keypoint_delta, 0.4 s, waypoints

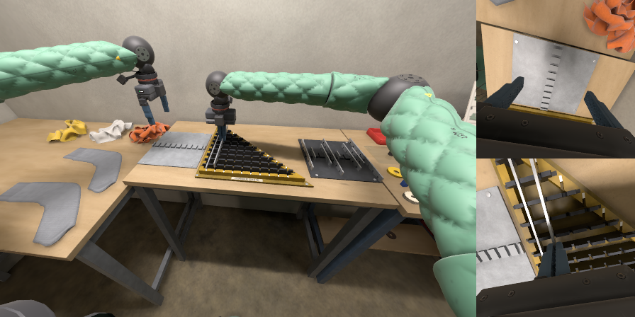R -65 356 578, 0 100 0, 99 0 -11, 3. L -315 267 606, 0 100 0, 10 0 99, 110. Base. Head 6 39. Camera 415, 0 63 78, 100 0 0

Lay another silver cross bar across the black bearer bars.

R501511500504499498495499499 L500500500500500500500500500 B500500500
